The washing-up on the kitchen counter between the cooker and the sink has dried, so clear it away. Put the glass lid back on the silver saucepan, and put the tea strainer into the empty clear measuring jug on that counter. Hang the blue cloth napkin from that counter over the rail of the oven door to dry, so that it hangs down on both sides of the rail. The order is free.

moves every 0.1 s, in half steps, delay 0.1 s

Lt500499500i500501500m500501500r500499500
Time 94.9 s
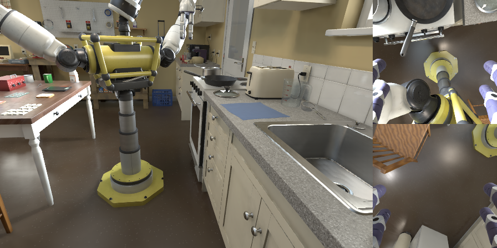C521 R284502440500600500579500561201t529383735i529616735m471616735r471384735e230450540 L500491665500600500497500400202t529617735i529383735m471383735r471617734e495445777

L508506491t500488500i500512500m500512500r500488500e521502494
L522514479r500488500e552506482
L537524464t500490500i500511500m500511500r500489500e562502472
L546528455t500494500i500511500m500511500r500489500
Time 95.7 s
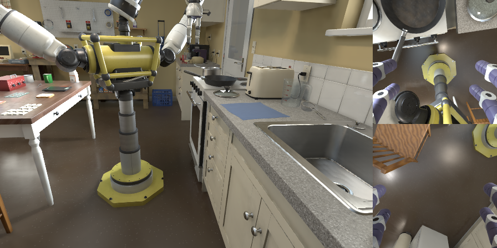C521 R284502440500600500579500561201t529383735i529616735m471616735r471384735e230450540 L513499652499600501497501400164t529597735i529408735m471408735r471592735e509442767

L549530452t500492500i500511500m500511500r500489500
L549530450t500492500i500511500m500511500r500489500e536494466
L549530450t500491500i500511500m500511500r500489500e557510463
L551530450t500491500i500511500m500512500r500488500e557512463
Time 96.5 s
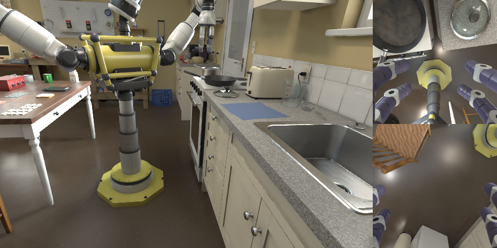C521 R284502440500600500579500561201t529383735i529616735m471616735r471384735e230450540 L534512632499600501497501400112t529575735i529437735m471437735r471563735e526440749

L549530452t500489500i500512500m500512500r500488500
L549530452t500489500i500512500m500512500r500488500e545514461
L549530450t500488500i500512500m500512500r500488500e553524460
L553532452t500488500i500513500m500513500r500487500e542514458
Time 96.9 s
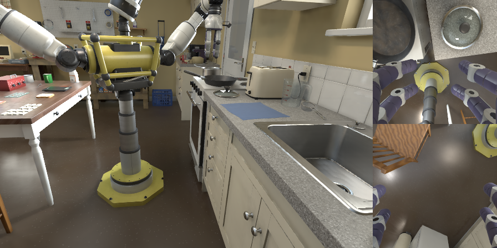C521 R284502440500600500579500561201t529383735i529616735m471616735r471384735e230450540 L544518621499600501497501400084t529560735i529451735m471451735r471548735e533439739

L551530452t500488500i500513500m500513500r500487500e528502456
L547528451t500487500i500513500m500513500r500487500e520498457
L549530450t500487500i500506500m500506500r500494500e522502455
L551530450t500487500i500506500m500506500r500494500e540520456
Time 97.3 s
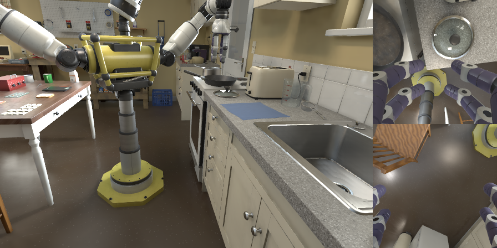C521 R284502440500600500579500561201t529383735i529616735m471616735r471384735e230450540 L555525611499600501497501400051t529544735i529467735m471467735r471533735e541441728

L549530450t500487500i500504500e546528459
L551534452t500498499i500506499m500506499r500494499e536522457
L544540455t500494497i500512496m500512496r500488496
L537548460t500496499i500504499m500504499r500496499
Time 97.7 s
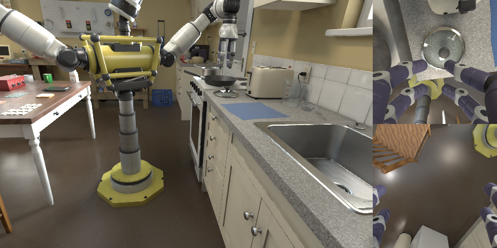C521 R284502440500600500579500561201t529383735i529616735m471616735r471384735e230450540 L565532601499600501497501400034t529533734i529473734m471473734r471527734e549444718

L532558469t500491499i500507498m500506498r500494498
L524566480t500490498i500510497m500509497r500491497
L514560488t500502501i500494502m500494502r500506502
L505548495t500505502
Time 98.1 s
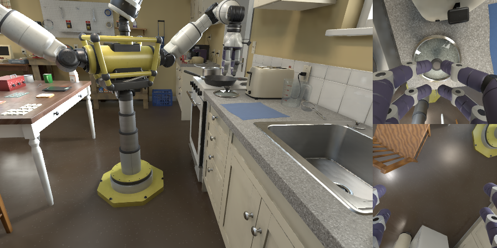C521 R284502440500600500579500561201t529383735i529616735m471616735r471384735e230450540 L571545595499600501497501400013t529522732i529484731m471483731r471517731e553447710

L500532500
hold
hold
hold
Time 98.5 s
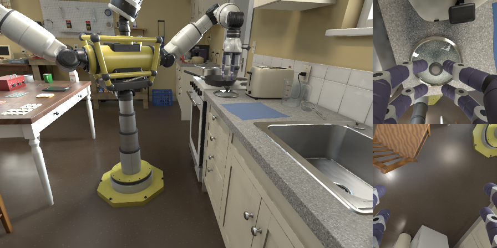C521 R284502440500600500579500561201t529383735i529616735m471616735r471384735e230450540 L571550595500600500497500400030t529528734i529473735m471472735r471528735e555449709

L500504500
L500518500
L498536500
L498552498
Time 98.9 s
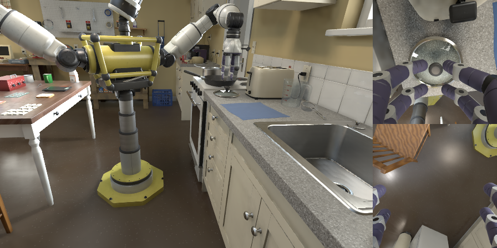C521 R284502440500600500579500561201t529383735i529616735m471616735r471384735e230450540 L571553594500600500497500400030t529528735i529472735m471472735r471528735e555449710

L498558500
L496556499e517518495
L496548499e515518496
L498538500
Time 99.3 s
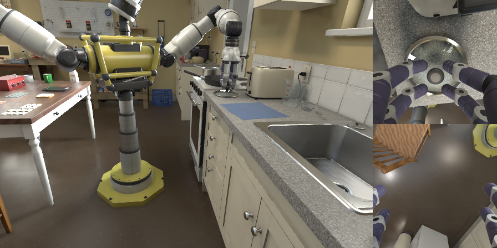C521 R284502440500600500579500561201t529383735i529616735m471616735r471384735e230450540 L571564594500600500497500400030t529528735i529472735m471472735r471528735e557452708

L498530502
L500514500
hold
Lr500502501
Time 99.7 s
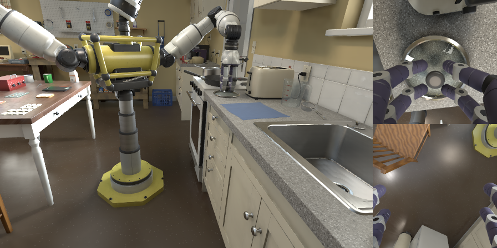C521 R284502440500600500579500561201t529383735i529616735m471616735r471384735e230450540 L570568594500600500497500400030t529528735i529472734m471472734r471527734e559453707

hold
Lt500495500i500505500m500505500r500497501
L502502500
L502494500t500495500r500496500
L500494500t500495500i500505500m500505500r500494500
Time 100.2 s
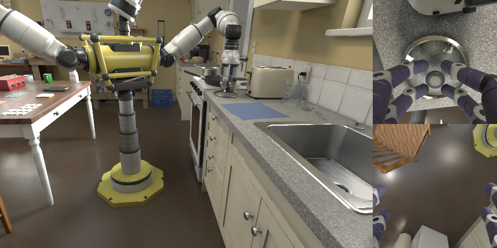C521 R284502440500600500579500561201t529383735i529616735m471616735r471384735e230450540 L570568594500600500497500400023t529523734i529475735m471475735r471526735e559453708

Lt500495500i500505500m500505500r500494500
Lt500495500i500505500m500505500r500495500
Lt500495500i500505500m500505500r500494500
Lt500495500i500505500m500505500r500494500
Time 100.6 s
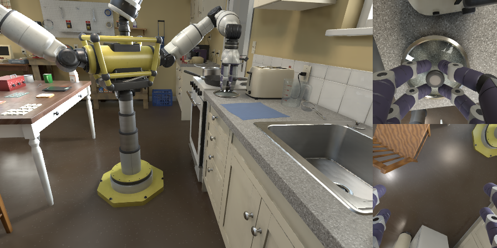C521 R284502440500600500579500561201t529383735i529616735m471616735r471384735e230450540 L570567594500600500497500400011t529517734i529481735m471481735r471519735e558453708

Lt500495500i500505500m500505500r500495500
Lt500495500i500505500m500505500r500494500
Lt500495500i500505500m500505500r500494500
Lt500497500i500505500m500505500
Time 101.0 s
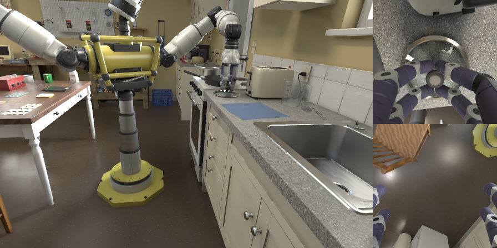C521 R284502440500600500579500561201t529383735i529616735m471616735r471384735e230450540 L570567594500600500497500400000t529511735i529487735m471487735r471513735e558453708

Lt500493497i500511496m500510496r500490496
Lt500486494i500520491m500520491r500480491
Lt500482492i500525488m500525488r500475488
L500496500t500485493i500520490m500520490r500480490
L500490500t500488494i500518492m500517492r500483492
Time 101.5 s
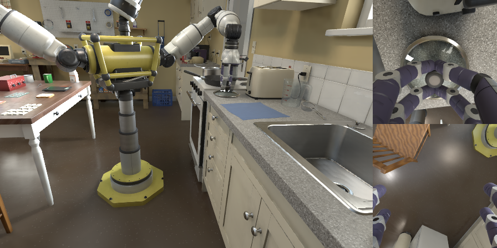C521 R284502440500600500579500561201t529383735i529616735m471616735r471384735e230450540 L570567594500600500497500400000t530509734i529489735m471490734r471510735e558453708

L500478500t500487494i500519491m500519491r500482491
L500468500t500484492i500523489m500523489r500478489
L500462500t500483492i500526488m500525488r500475488
L500464500t500482491i500527487m500526487r500474487
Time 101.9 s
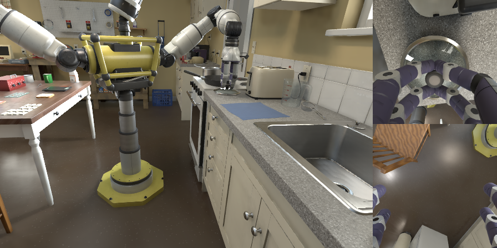C521 R284502440500600500579500561201t529383735i529616735m471616735r471384735e230450540 L570562594500600500497500400000t530509734i529489735m471490734r471510734e557452709

L500474498i500526487
Lr500475487
Lr500474487
Li500527487
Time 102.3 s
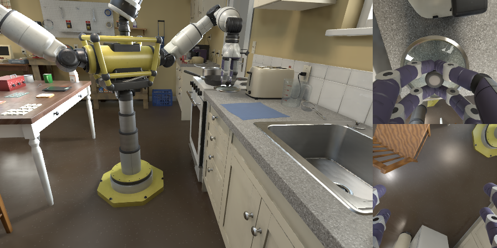C521 R284502440500600500579500561201t529383735i529616735m471616735r471384735e230450540 L570558594500600500497500400000t530509734i529489734m471490734r471509734e556450709

hold
hold
L499480506
L500456512
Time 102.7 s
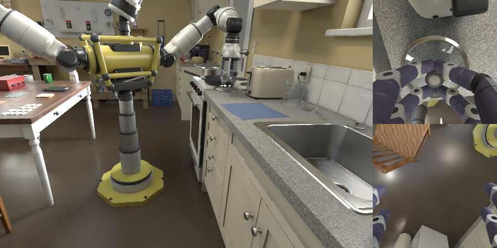C521 R284502440500600500579500561201t529383735i529616735m471616735r471384735e230450540 L570558594500600500497500400000t530509734i529489734m471490734r471509734e556450709

L499430520
L497416528
L497412542
L496414560e482500558
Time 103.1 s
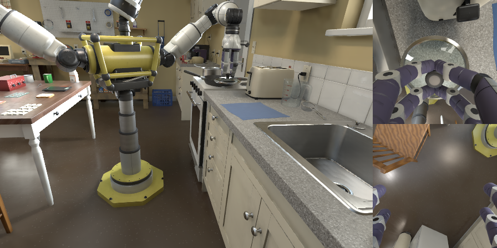C521 R284502440500600500579500561201t529383735i529616735m471616735r471384735e230450540 L570544599500600499497499400000t530509734i529489734m471490734r471509734e553448715

L494430580
L494452594
L494474605
L492488608
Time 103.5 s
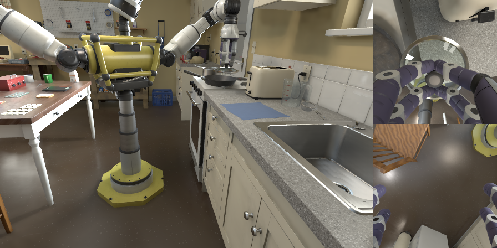C521 R284502440501600500579499561201t529383735i529616735m471616735r471384735e230450540 L569531616501600498497498400000t530509734i529489734m471490734r471509734e550451731

L491498610
L493502610
L492502606e503578578
L493502602
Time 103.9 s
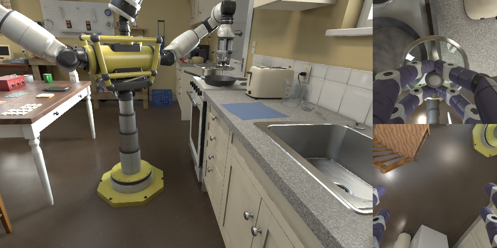C521 R284502440501600500579499561201t529383735i529616735m471616735r471384735e229450540 L567530639501600497497497400000t530509734i529489734m471490734r471509734e549466753

L494500592
L494500582
L493500576
L495502562
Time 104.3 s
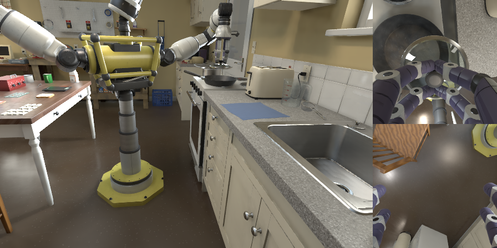C521 R284502440501600500579499561201t529383735i529616735m471616735r471384735e229450540 L566530657500600497497497400000t530509734i529489734m471490734r471509734e551488768

L498502548
L497500540e500524510
L497500540e485502518
L497500540e469484529
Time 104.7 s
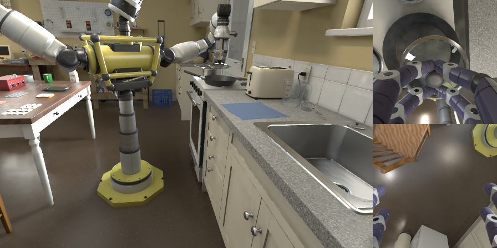C521 R284502440500600500579500561201t529383735i529616735m471616735r471384735e230450540 L565530667500600497497497400000t530509734i529489734m471490734r471509734e554503771

L497500542e459476536
L496500546e450476542
L495500552e435466550
L495500556e424460552
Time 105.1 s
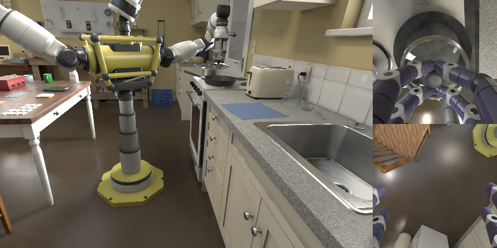C521 R284502440500600500579500561201t529383735i529616735m471616735r471384735e230450540 L565531676499600499497499400000t530509734i529489734m471490734r471509734e546501779

L495498556e418462555
L494498568e418478553
L494498584e417498557
L494498596
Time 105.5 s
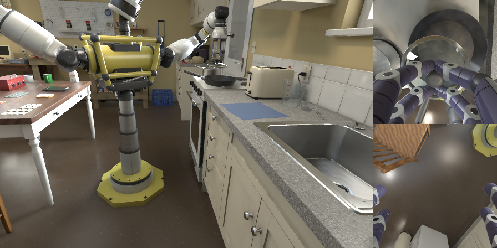C521 R284502440501600500579499561201t529383735i529616735m471616735r471384735e229450540 L563531690499600500497500400000t530509734i529489734m471490734r471509734e529494790

L493498602
L490498606
L489498610
L492498608
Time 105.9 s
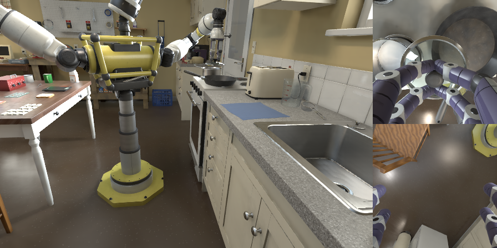C521 R284502440501600500579499561201t529383735i529616735m471616735r471384735e229450540 L562532712499600498497498400000t530509734i529489734m471490734r471509734e510498803

L494500608e415514532
L495504603e398484525
L492506596e376446515
L493502576e396444505
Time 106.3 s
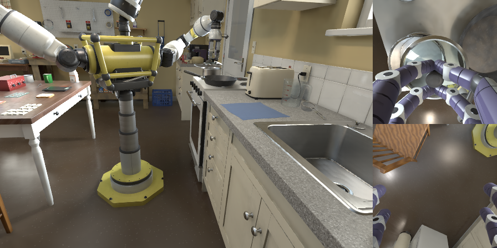C521 R284502440501600500579500561201t529383735i529616735m471616735r471384735e229450540 L560533734499600498497498400000t530509734i529489734m471490734r471509734e490502811

L496500556e435472503
L499500532
L502498513
hold
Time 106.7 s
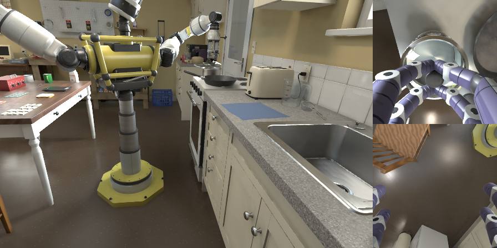C521 R284502440500600500579500561201t529383735i529616735m471616735r471384735e230450540 L559534745499600498497498400000t530509734i529489734m471490734r471509734e474496812

hold
L500498498
hold
L500502500
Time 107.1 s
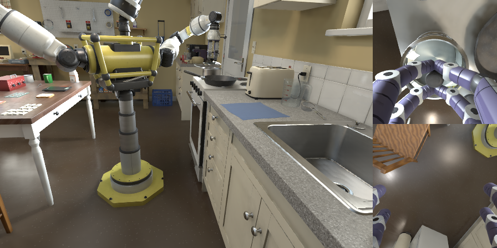C521 R284502440500600500579500561201t529383735i529616735m471616735r471384735e230450540 L559534745500600500497500400000t530509734i529489734m471490734r471509734e474496812

L506516499
L510532500
L510536500
L506526501
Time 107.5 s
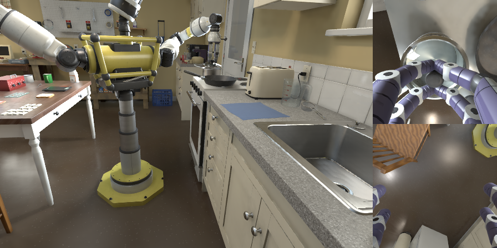C521 R284502440500600500579500561201t529383735i529616735m471616735r471384735e230450540 L561539744500600500497500400000t530509734i529489734m471490734r471509734e475497812

L500518500
L500516500
L500510500
hold
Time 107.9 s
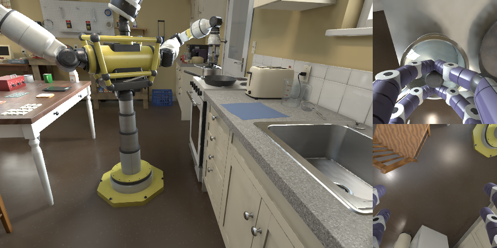C521 R284502440500600500579500561201t529383735i529616735m471616735r471384735e230450540 L561543744500600500497500400000t530509734i529489734m471490734r471509734e474499813

Lm500527487
hold
Li500526487m500526487
Lt500492495i500515492m500514492r500486492
Lt500509499i500495498m500494498r500506498
Lt500517500i500483500m500482500r500518500
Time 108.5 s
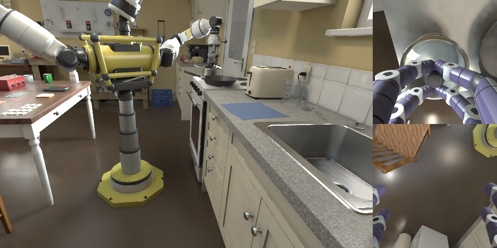C521 R284502440500600500579500561201t529383735i529616735m471616735r471384735e230450540 L561543744500600500497500400000t530510734i529489734m471490734r471510734e474499813

L500502500t500518501i500482501m500482501r500518501
L500500500r500514502
Li500495501m500495501
hold
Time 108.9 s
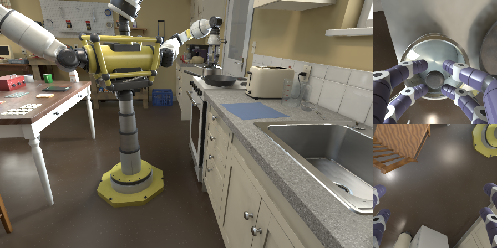C521 R284502440500600500579500561201t529383735i529616735m471616735r471384735e230450540 L561543744500600500497500400031t530528734i529472734m471472734r471528734e474500813

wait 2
R500498500
R500490500e505484505 L500492500e498484500
R500476500e509462510 L500476500e494464497
R500460500e510444512 L500460500e492446497
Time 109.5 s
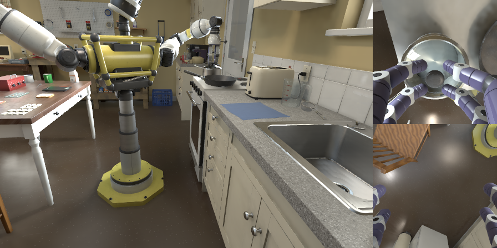C521 R284501440500600500579500561201t529383735i529616735m471616735r471384735e230449540 L561542744500600500497500400032t530529734i529471735m471471735r471529735e474499813

R500448500e512438512 L500450500e492440497
R500448500e510440510 L500448500e494442497
R500452500e509444508 L500452500e496446497
R500456500e507446507 L500454500e496448499
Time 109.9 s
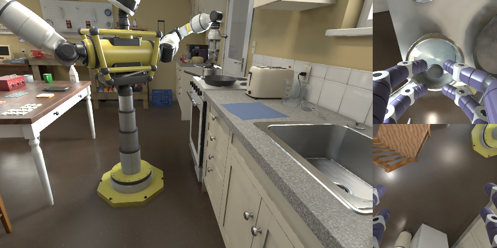C521 R284490440500600500579500561201t529383735i529616735m471616735r471384735e233437542 L561531744500600500497500400032t530529734i529471735m471471735r471529735e473487812

R500458500e505450505 L500458500e496452499
R500458500e505450505 L500458500e496452499
R500458500e505450507 L500458500e496452499
R500456500e505448507 L500456500e496450499
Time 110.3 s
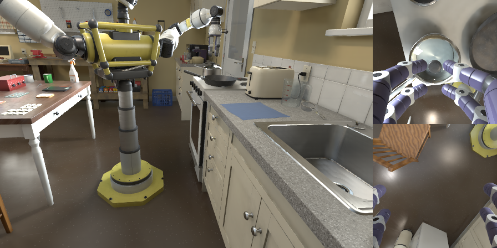C521 R284481440500600500579500561201t529383735i529616735m471616735r471384735e234426543 L561522744500600500497500400032t530529734i529471735m471471735r471529735e472476812

R500460500e505448507 L500460500e494450499
R500474500e503454507 L500474500e494458501
R500490500e503472507 L500490500e494476501
Le498492500
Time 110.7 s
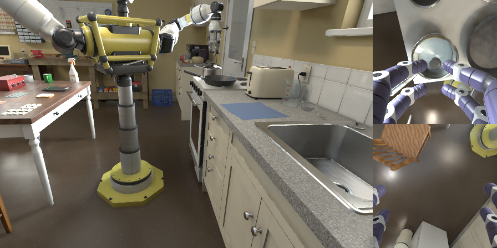C521 R284474440500600500579500561201t529383735i529616735m471616735r471384735e235415544 L561515744500600500497500400032t530529734i529471735m471471735r471529735e471466812

hold
hold
hold
hold
hold
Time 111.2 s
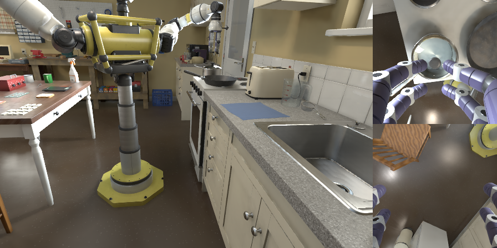C521 R284474440500600500579500561201t529383735i529616735m471616735r471384735e235414545 L561515744500600500497500400032t530529734i529471735m471471735r471529735e471465812

L501500496
L501502494
R500500500 L502504490498500502500e512510502
L502504486496502501500e516516503
L503506482e518514501
